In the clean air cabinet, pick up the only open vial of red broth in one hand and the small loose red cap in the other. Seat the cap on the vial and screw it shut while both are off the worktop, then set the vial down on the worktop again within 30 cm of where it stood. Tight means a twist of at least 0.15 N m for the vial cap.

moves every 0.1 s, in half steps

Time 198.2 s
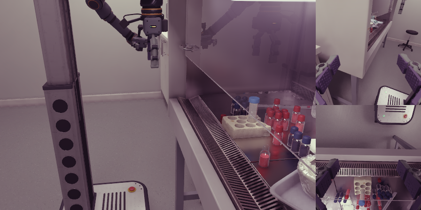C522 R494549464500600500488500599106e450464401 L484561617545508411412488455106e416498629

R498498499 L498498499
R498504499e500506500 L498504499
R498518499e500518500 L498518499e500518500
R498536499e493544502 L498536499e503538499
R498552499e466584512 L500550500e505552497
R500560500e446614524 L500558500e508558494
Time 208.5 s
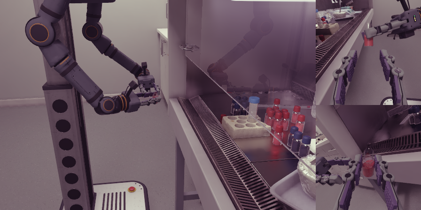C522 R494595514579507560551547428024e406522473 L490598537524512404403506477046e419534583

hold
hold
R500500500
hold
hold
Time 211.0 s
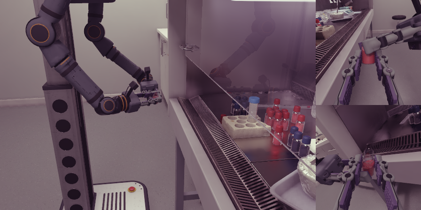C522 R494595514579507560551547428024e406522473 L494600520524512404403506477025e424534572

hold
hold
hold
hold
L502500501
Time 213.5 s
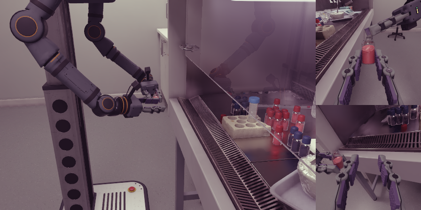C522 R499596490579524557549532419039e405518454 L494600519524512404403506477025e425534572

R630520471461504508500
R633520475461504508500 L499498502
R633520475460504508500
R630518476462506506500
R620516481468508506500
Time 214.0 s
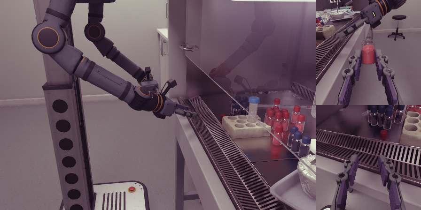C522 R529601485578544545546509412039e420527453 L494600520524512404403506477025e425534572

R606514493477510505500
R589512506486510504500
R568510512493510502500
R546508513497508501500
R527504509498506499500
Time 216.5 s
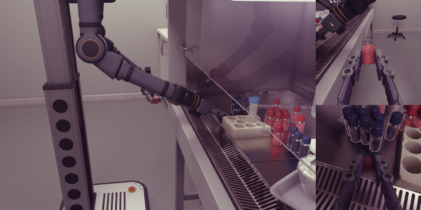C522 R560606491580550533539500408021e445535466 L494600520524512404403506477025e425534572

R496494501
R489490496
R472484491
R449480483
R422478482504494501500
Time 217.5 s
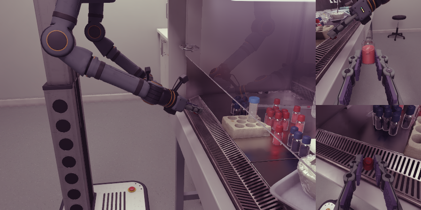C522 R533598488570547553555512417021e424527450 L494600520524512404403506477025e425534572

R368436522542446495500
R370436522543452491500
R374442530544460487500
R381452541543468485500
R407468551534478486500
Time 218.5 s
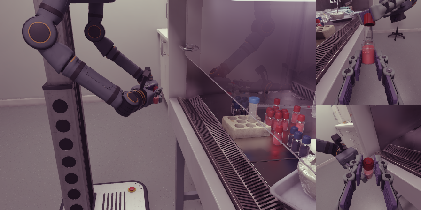C522 R495583505540507592586531460021e414522449 L494600520524512404403506477025e425534572

R500504506
hold
hold
hold
R499500502
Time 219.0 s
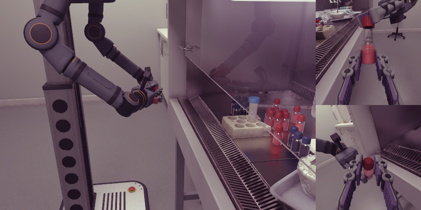C522 R495584506539507592586531460021e415523450 L494600520524512404403506477025e425534572

R501504503
R501506504
R500508506
R497510508
R497510508
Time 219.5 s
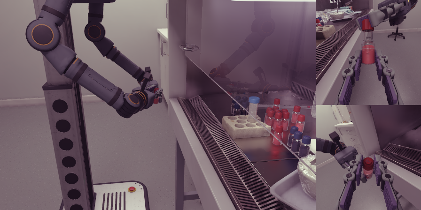C522 R495585507539507592586531460021e415524451 L494600520524512404403506477025e425534572

R497510508
R497510508
R497510508
R497510508
R500506506
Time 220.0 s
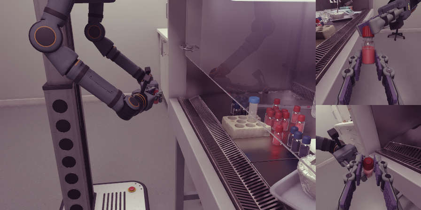C522 R495588508540507592586531460021e417525453 L494600520523512404403506477025e425534572

R499504504
hold
hold
hold
hold
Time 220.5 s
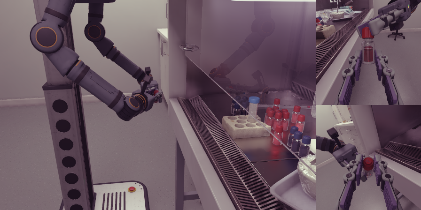C522 R495589509540507592586531460021e417525454 L494600520524512404403505477025e425534572

hold
hold
hold
R497500501498510506500
R497500501498522512500
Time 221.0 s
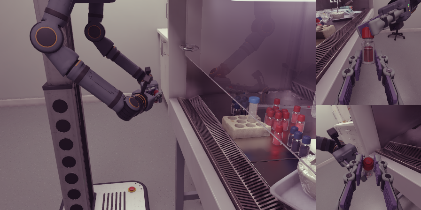C522 R495589509541507591586532459021e416525454 L494600520524512404403505477025e425534572

R495500503496534520500
R495498503496542526500
R494498504495546528500 L497498501500500500500
R496500505497548528500
R497500503496542524500 L500498500
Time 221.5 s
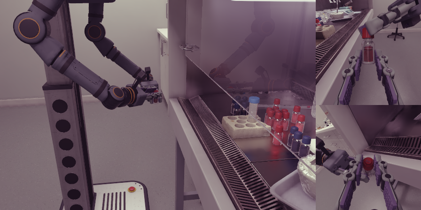C522 R494588509564520574562544435021e402518461 L494600520523512403403505477025e425534572

R497500501497534520511
R498500499498520512500
hold
hold
R500498500499498502500
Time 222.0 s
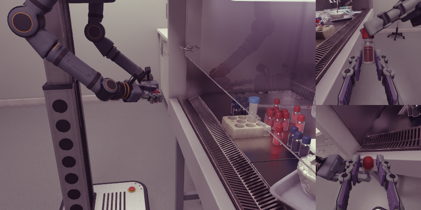C522 R494588509573527563547548426033e397514467 L494600520523512404403505477025e425534572

R501498503494492513500
R501496504485484527500
R501496503477476539500
R504496501473470544500
R506496500468466551500
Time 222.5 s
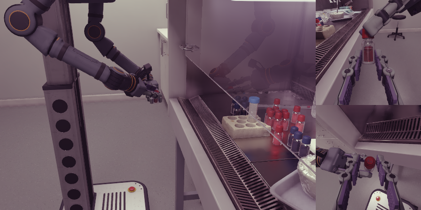C522 R494588510556547568547549427033e397513462 L494600520523512404403505477025e425534572

R506500500465464556500
R505502497460464558500
R505504497459464560500
R505500497461458548500
R503498499467446529500
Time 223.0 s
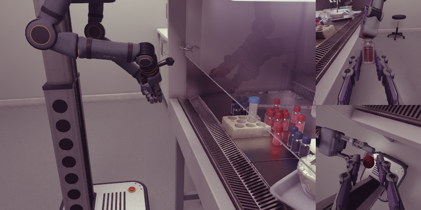C522 R496588510510581558548547426033e411525466 L494600520523512404403505477025e425534572

R499498502480426497500
R497498503492408468500
R497500503503394446500
R497498501508390437500
R497498501509388434500
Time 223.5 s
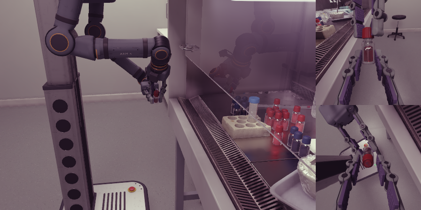C522 R496588510493586551594524474033e420530473 L494600520523512404403505477025e425534572

R497498501509388434500
R497500501509390434500
R497500501509390434500
R498498499509390434500
R498498499509388434500
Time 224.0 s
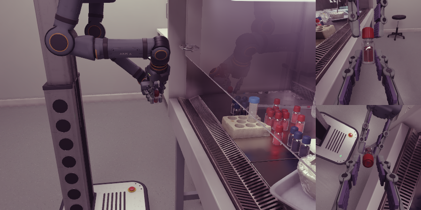C522 R496588510493586551579473555033e420530472 L494600520523512404403505477025e425534572

R498498499508388433500
R498500499508388433500
R497498501508390433500
R499498502509390435500
R499498502509388435500
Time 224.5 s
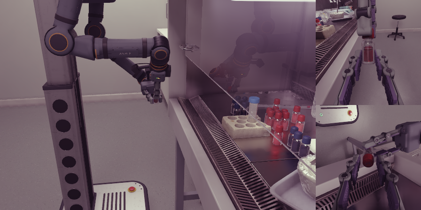C522 R496588510493586551490449585033e420530473 L494600520523512404403505477025e425534572

R500498500509388434500
R498498499509388434500
R498498499509390434500
R498500499508390433500
R498500499508390433500
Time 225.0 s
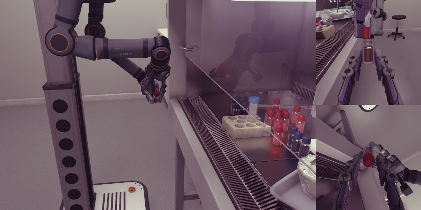C522 R496588510493586551416467543033e420530472 L494600520523512404403505477025e425534572

R497498501508388433500
R497498501509388434500
R497498501509388434500
R498500499509390434500
R498498499509390434500
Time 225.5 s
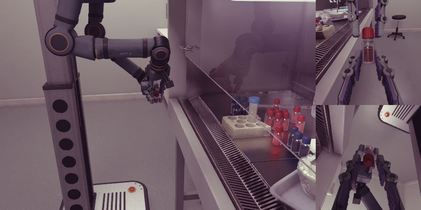C522 R496588510493586551410517459033e420530473 L494600520523512404403505477025e425534572

R498498499509390434500
R500498500508398439500
R500500500507412447467
R499500502504440463500
R497498501502468482500
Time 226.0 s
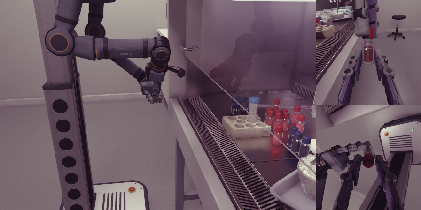C522 R496588510493586551483549415024e420530472 L494600520523512404403505477025e425534572

hold
hold
hold
hold
R498498499499526515500
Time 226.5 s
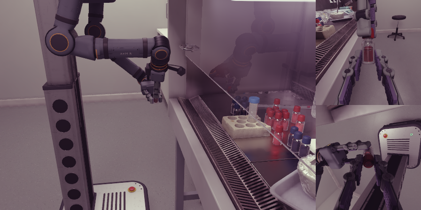C522 R496588510493586551489550414022e420530473 L494600520523512403403505477025e425534572

R498498499496552530500
R498498499494582549500
R497498501493600559500
R497498501491610566500
R497498501490614568500
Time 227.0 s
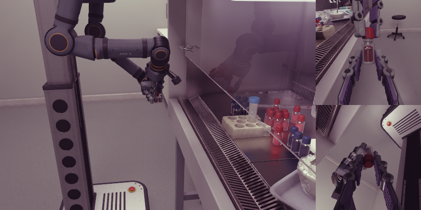C522 R496588510493586551427530439022e420530473 L494600520523512403403505477025e425534572

R499498502492614569500
R499498502492614567500
R500498500492614567500
R498498499490616568500
R498498499490616568500
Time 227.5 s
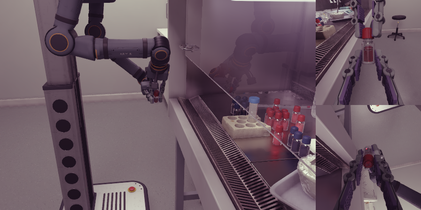C522 R496588510493586551404479521022e420530473 L495600520523512403403505477025e425534572

R499498502490616568500
R499498502491614566500
R499498502491614566500
R500500500492614567500
R500500500492616569500
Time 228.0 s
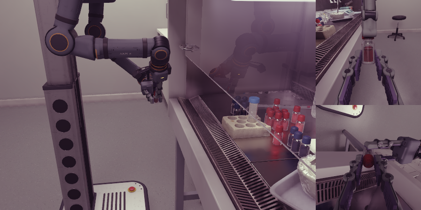C522 R496588511493586551476449583022e420530473 L495600520524512404403505477025e425534572

R500500500490616568500
R500498500490616568500
R500498500490614568500
R500498500491614566500
R498500499491614566500
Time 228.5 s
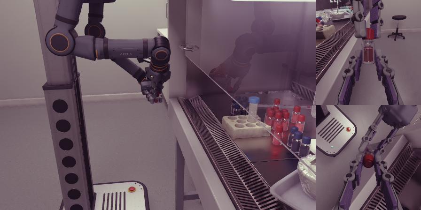C522 R496588511492586551572469562022e420530473 L495600520524512404403505477025e425534572

R498500499490616568500
R498500499490616568500
R500498500490616568500
R498498499490614568500
R498498499491614566500
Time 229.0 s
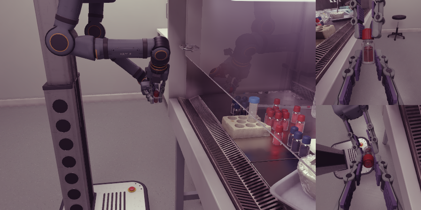C522 R496588511493586551596520480022e420530473 L494600520523512404403505477025e425534572

R498500499491608565500
R498500499493600559500
R498500499494584551500
R498498499495568540500
R497498501496550530500
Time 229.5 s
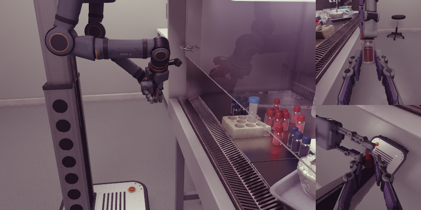C522 R496589511493586551543549424022e420530473 L494600520523512403403505478025e425534572

R497498501497536522500
R497498501498522512500
R498498499498510506500
hold
hold
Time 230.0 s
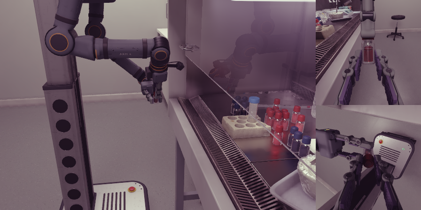C522 R496588511493586551525551418022e420530473 L494600520523512403403505478024e425534572

hold
hold
hold
hold
hold
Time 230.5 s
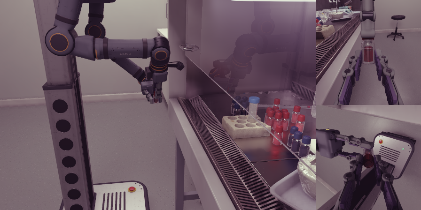C522 R496588511493586551526551418022e420530473 L494600520523512403403505478024e425534572

hold
hold
hold
hold
hold
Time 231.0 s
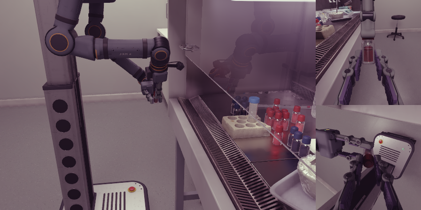C522 R496588511493586551526551418022e420530473 L494600520523512403403505478024e425534572

hold
hold
hold
hold
hold
